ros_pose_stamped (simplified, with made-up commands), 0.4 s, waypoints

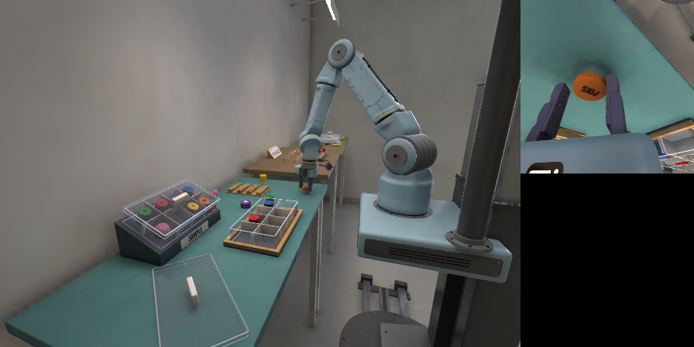R 384 -135 29, 0 0 -100, -79 61 0, 47. Camera 193 870 375, 36 -89 -27, -93 -37 -3
pose: {position: {x: 0.3841, y: -0.1346, z: 0.0292}, orientation: {x: 0.441, y: -0.897, z: -0.001, w: 0.001}}
gripper: {position: 0.0467}

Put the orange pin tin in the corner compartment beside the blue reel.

pose: {position: {x: 0.3848, y: -0.1347, z: 0.0290}, orientation: {x: 0.442, y: -0.897, z: -0.001, w: 0.001}}
gripper: {position: 0.0327}
